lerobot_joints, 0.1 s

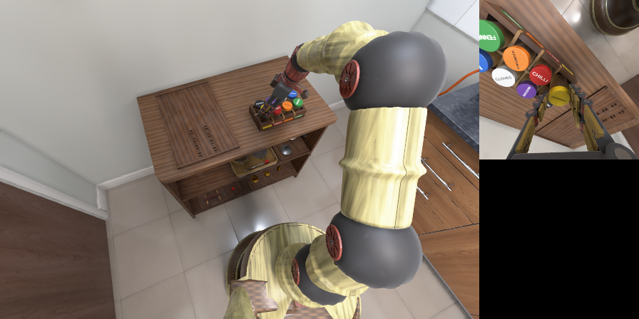R joints 2 10 33 84 25 48 -85, 645 63 867, 13 31 -94, -92 40 0, 43. Torso joints 63. Camera 42 190 1536, 47 -1 -88, -2 -100 0
{"j1.pos": 2.3, "j2.pos": 9.7, "j3.pos": 33.5, "j4.pos": 84.3, "j5.pos": 25.1, "j6.pos": 48.0, "j7.pos": -85.3, "grip.pos": 33, "t1.pos": 62.9}

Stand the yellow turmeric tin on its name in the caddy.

{"j1.pos": 2.3, "j2.pos": 9.9, "j3.pos": 33.8, "j4.pos": 84.3, "j5.pos": 25.3, "j6.pos": 47.4, "j7.pos": -85.5, "grip.pos": 28, "t1.pos": 62.9}
